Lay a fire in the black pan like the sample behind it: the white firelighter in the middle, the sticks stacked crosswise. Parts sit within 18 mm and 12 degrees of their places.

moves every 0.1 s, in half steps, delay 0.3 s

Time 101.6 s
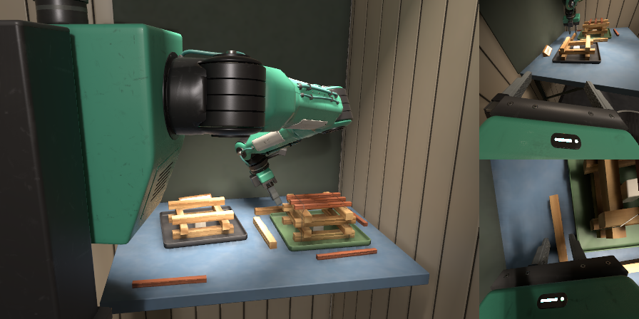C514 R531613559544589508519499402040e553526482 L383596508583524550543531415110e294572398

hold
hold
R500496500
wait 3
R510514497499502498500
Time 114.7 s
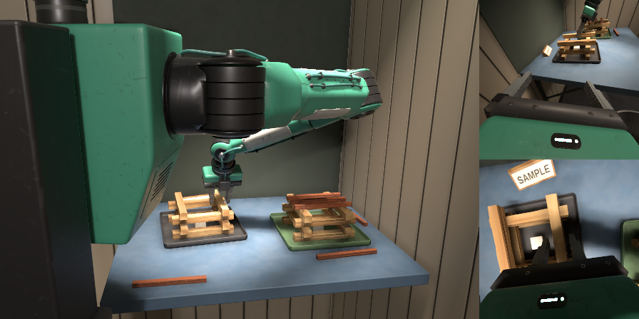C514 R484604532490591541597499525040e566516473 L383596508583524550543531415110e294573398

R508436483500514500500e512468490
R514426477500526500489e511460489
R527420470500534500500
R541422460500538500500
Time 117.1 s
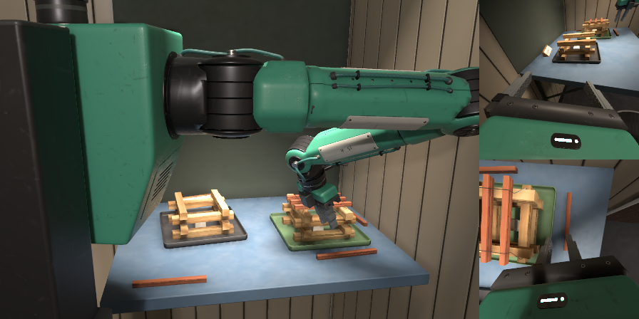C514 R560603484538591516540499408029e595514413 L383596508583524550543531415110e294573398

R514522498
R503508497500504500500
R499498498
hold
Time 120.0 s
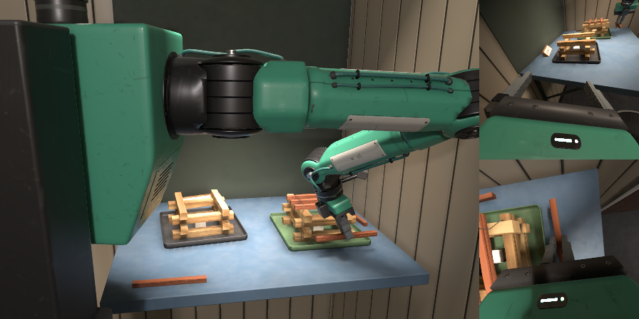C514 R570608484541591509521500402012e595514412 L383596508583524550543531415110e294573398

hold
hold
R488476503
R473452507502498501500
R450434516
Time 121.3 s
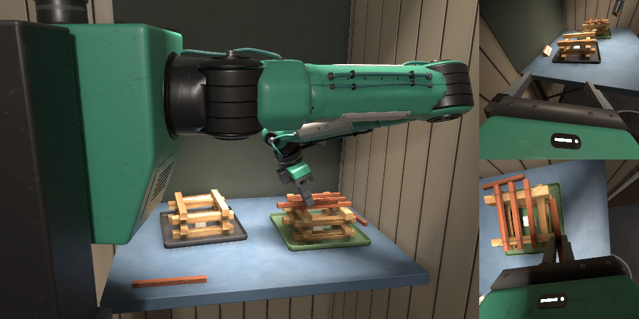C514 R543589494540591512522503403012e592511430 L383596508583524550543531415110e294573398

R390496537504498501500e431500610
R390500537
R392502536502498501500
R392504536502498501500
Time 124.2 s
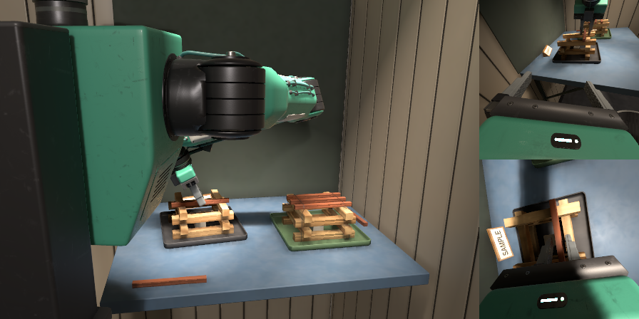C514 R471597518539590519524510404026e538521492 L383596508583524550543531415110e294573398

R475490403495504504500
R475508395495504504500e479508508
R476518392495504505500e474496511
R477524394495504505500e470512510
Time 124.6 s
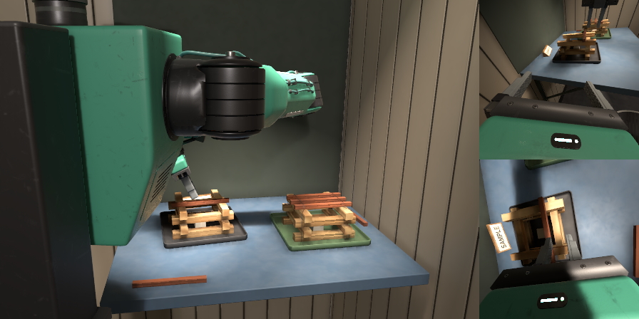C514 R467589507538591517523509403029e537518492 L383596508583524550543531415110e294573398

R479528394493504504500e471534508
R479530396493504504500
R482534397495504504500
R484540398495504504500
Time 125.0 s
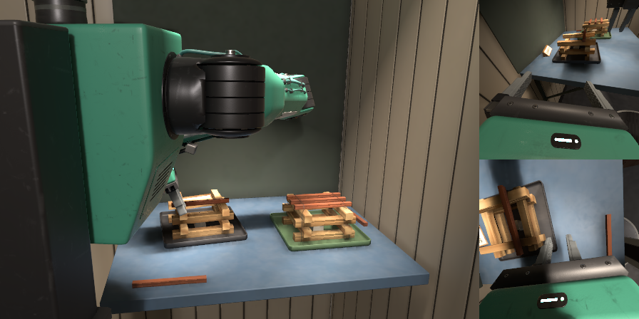C514 R462593485535593513520506402029e532519494 L383596508583524550543531415110e294573398

R485544400495504505500
R490550410495502505500
R494554425495502504500
R503554449495502504500
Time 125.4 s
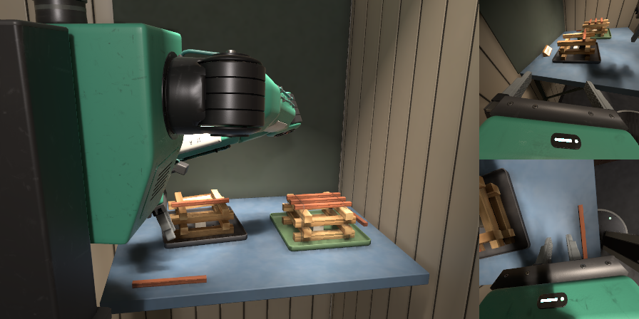C514 R458601464533594508517503402029e525530495 L383596508583524550543531415110e294573398

R508546471497502503500
R509528487
hold
hold
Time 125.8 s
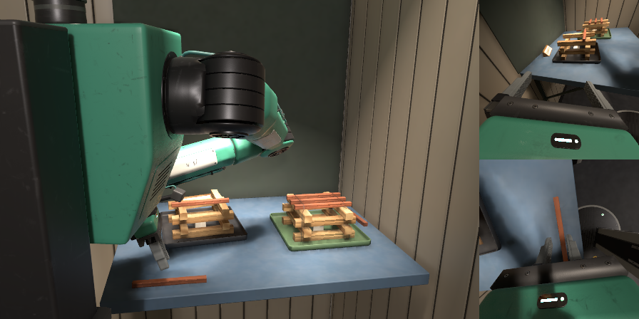C514 R457612451531595505516500401029e520543493 L383596508583524550543531415110e294573398

hold
R506518498500502500500
R510534497
R514540498
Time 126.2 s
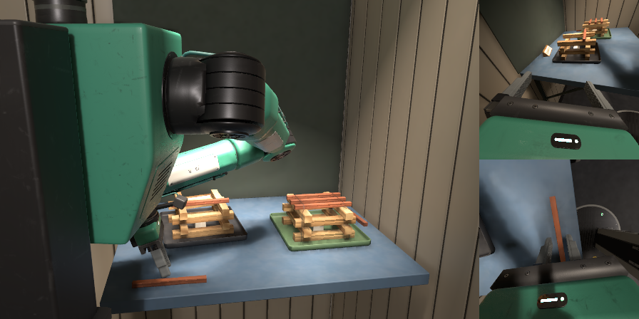C514 R458614450530595505516500401029e521545492 L383596508583524550543531415110e294573398

R510532499
R508522500
R506512498
R504506499500502500471
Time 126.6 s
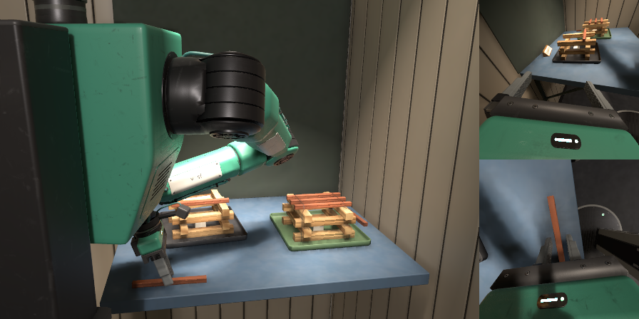C514 R459621450530595504515500401029e522548490 L383596508583524550543531415110e294573398

hold
hold
hold
R505504496
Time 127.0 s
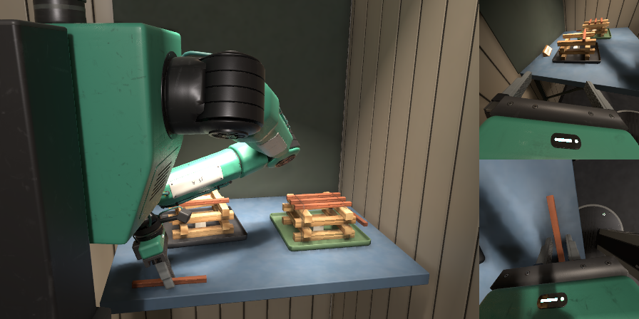C514 R459622450530595504514500401017e523548490 L383596508583524550543531415110e294573398

R505492496
R506478498
R504458507501498502500
R503450518
R504456528502498499500
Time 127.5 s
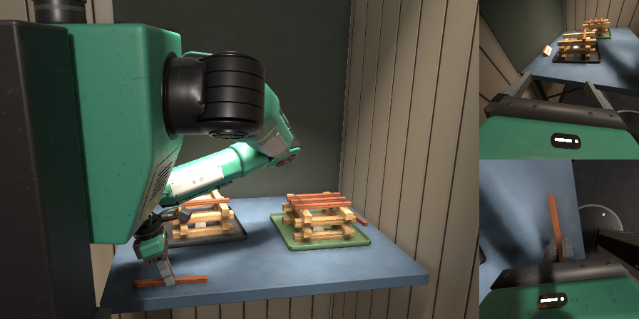C514 R460621450530595504514500401012e523548490 L383596508583524550543531415110e294573398

R504468530
R503482520
hold
hold
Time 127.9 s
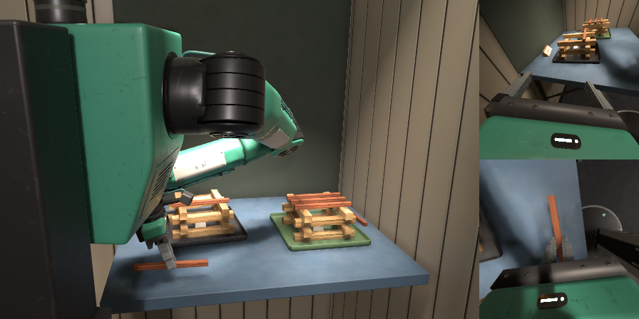C514 R460613455530595505515500401012e525542492 L383596508583524550543531415110e294573398

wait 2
R503500497
hold
R503500497
hold
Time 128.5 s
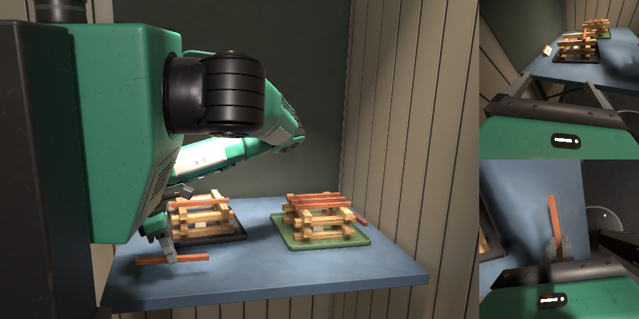C514 R461611456530595505515500401012e526540492 L383596508583524550543531415110e294573398

hold
R505488517
R507476542502498501500
R510464566
R512458580504496501500
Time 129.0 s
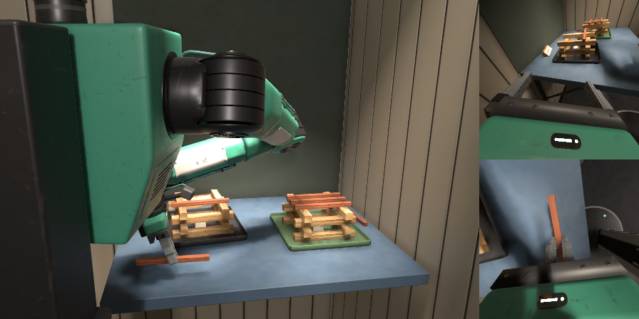C514 R461611456530595505515500401012e527540492 L383596508583524550543531415110e294573398

R512456590504496501500e534436501
R513458594504496501500e531440498
R514458596504496501500e528448494
R514460596504496501500e525456493
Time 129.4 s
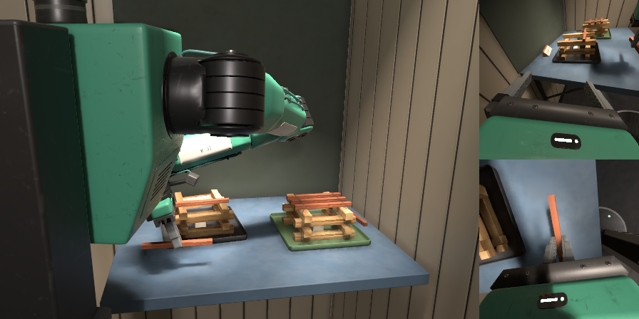C514 R462605469529595507517502401012e532531492 L383596508583524550543531415110e294573398

R514462596504496501500e521460494
R514464596505496503500e519464493
R515466598505496503500e513468496 Le499502504
R515472600504496501500
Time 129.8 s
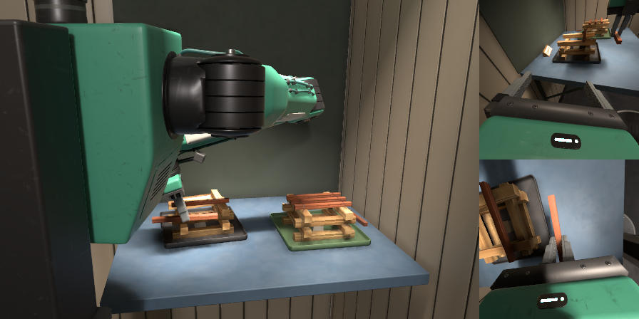C514 R465597489529595510520504402012e538520491 L383596508583524550543531415110e294572398

R515482600504496501500
R515490598504496501500
R512514582504498501500
R508536558504498501500
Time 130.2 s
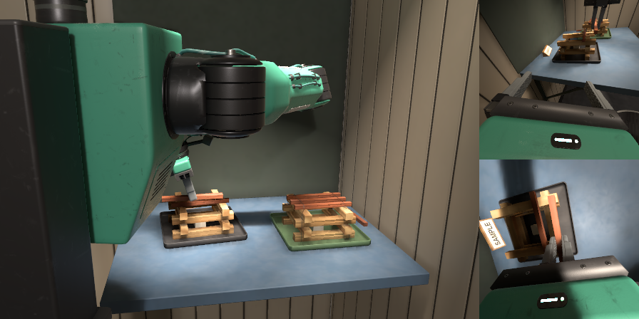C514 R467590509527595513522507403012e541513490 L383597508583524550543531415110e294573398

R506546529
R503542510
R502532499502498499500
R501518498
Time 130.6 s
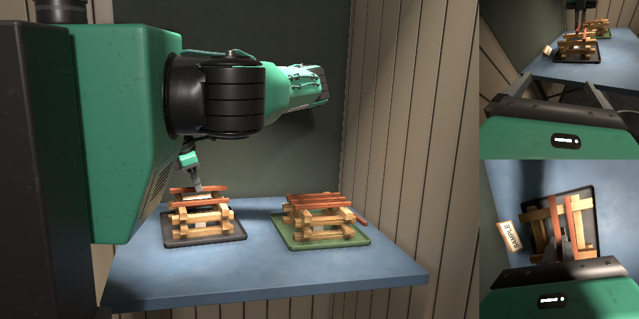C514 R469593527527595515524509403012e540514491 L383596508583524550543531415110e294573398

R501508496
hold
hold
R501502498
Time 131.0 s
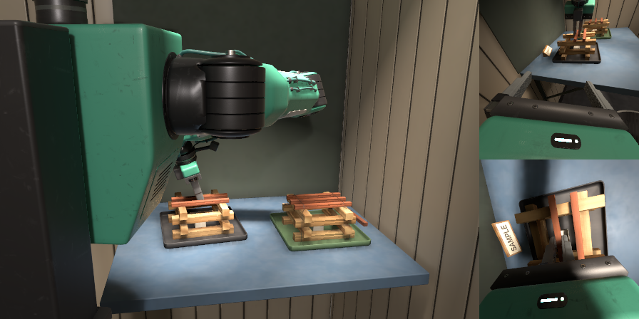C514 R470599528527595517525510404012e539518491 L383596508583524550543531415110e294573398

R501500498501500502514
hold
hold
hold
R501494496
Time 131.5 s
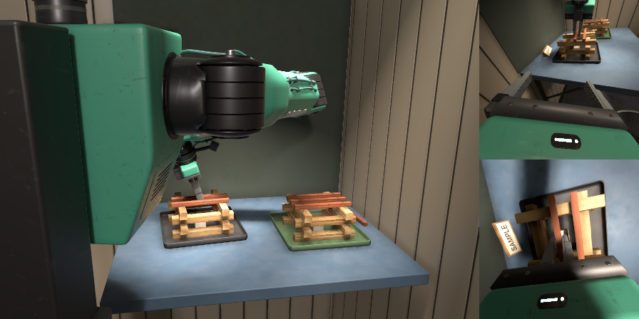C514 R469599528526595517525511404024e539518491 L383596508583524550543531415110e294573398

R498476494500502500500
R501458496500504500500
R521446502502514499500
R548444509504524501500
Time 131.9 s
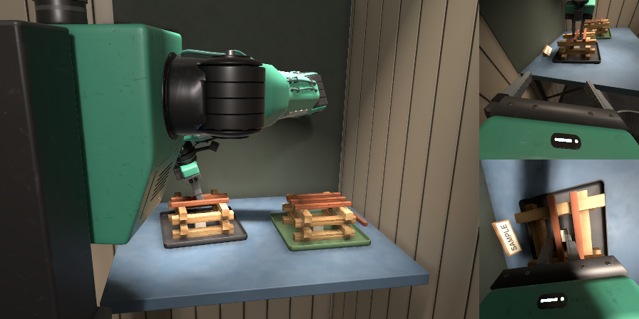C514 R469599528526595517525510404026e539518491 L383596508583524550543531415110e294573398

R578454518506530500500
R598468523506534500500e557480468
R607480526506534500500e556486464
R608486530506534500500e554490462
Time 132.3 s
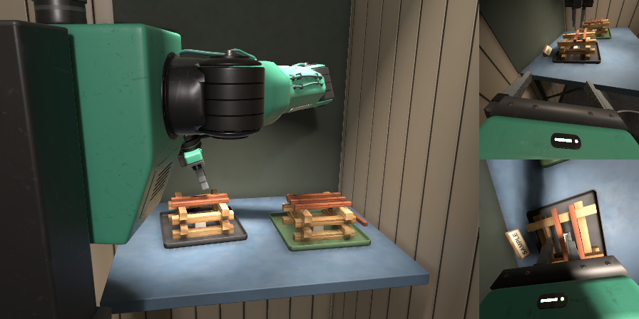C514 R475588530528595516513513402026e543513489 L383596508583524550543531415110e294573398

R608490530506534500500e548492464
R607492528508536500500e544498465
R607494528508536500500
R607498528506536500500
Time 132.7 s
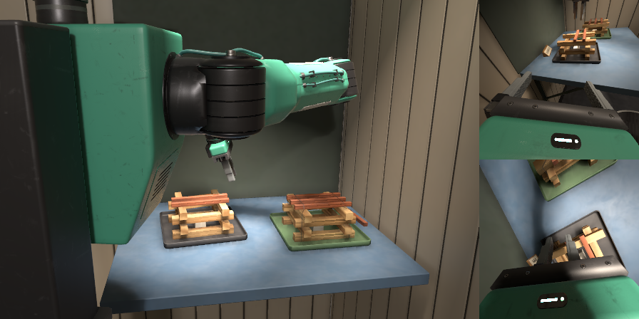C514 R497585536531594513489517402026e555509482 L383596508583524550543531415110e294573398

R607500528506534500500
R607500528508534500500
R607502528508534500500
R606506529506534498500
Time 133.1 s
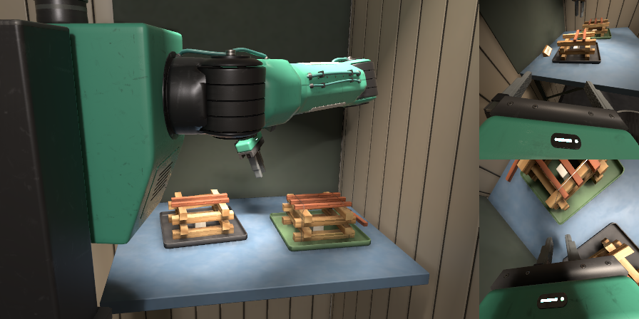C514 R519584542533594509464521409026e564509474 L383596508583524550543531415110e294572398

R605512527506534498500
R605516527508534500500
R604520525508534500500e503512497
R604524523508534500500e498512501
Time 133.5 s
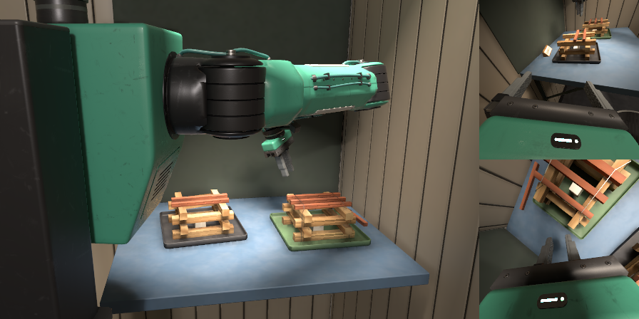C514 R541585549535594504443525422026e569511469 L383596508583524550543531415110e294572398

R599532520508534500500
R598542517508536500500
R591556514506534500500
R584562512508534498500
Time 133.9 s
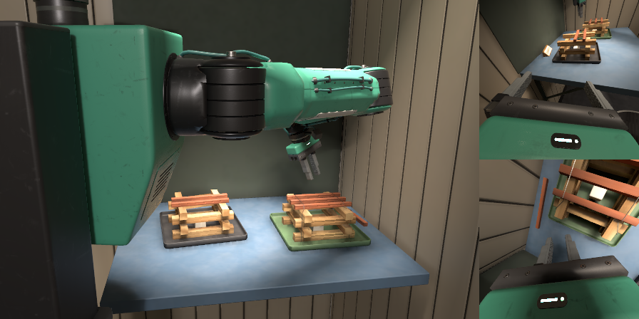C514 R563590555535594500425528440026e570514468 L383596508583524550543531415110e294573398

R571570507508532498500
R557572503506530498500
R539564500506524500500
R524550496506518500500
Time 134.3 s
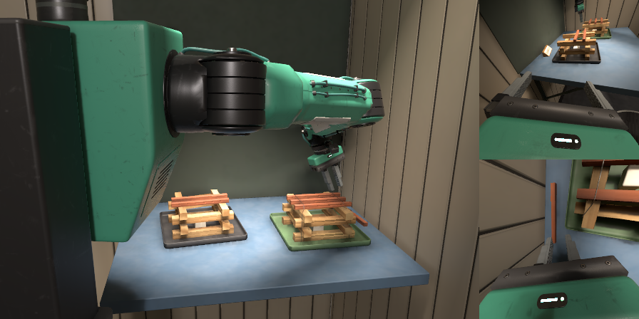C514 R581602558535594496413531462026e567520470 L383596508583524550543531415110e294572398

R511528495504510499500
hold
hold
hold
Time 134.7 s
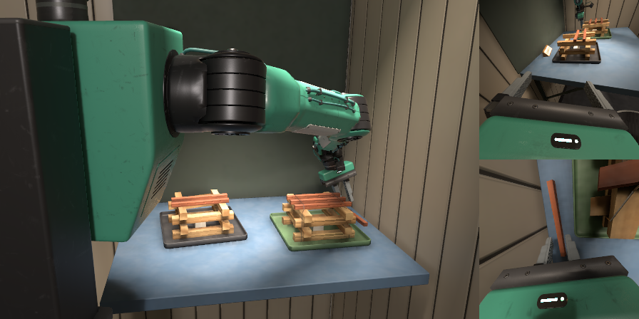C514 R589615558534594494408532478026e562529474 L383596508583524550543531415110e294572398

hold
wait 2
R498496499
hold
hold
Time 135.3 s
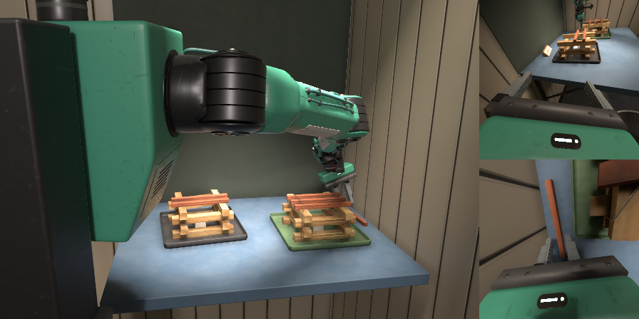C514 R589615558534594494408532478026e561530474 L383596508583524550543531415110e294572398

hold
R503510497
R508522498
R510526497
R508520498
R503514497
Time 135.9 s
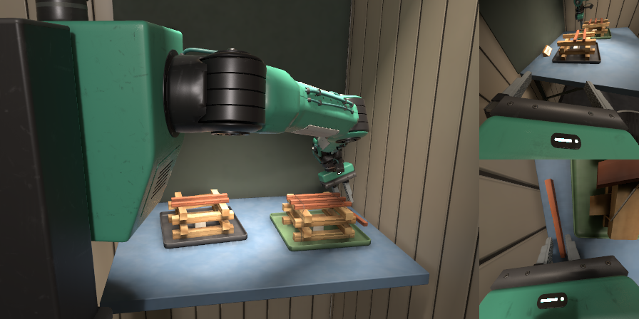C514 R589615558534594494408532478026e561530475 L383596508583524550543531415110e294572398

R503508495
R501502496
R501502498
R501502498
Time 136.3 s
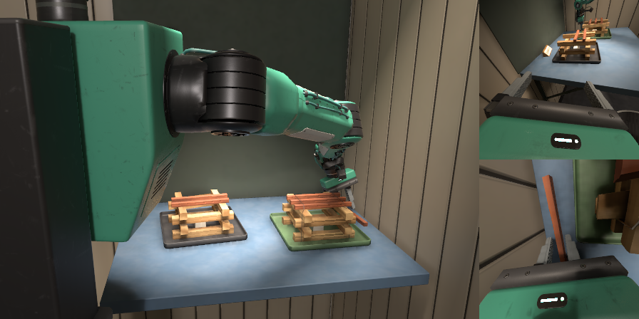C514 R591621558534594494408532478026e558534476 L383596508583524550543531415110e294572398

hold
hold
R501502498499498498474
hold
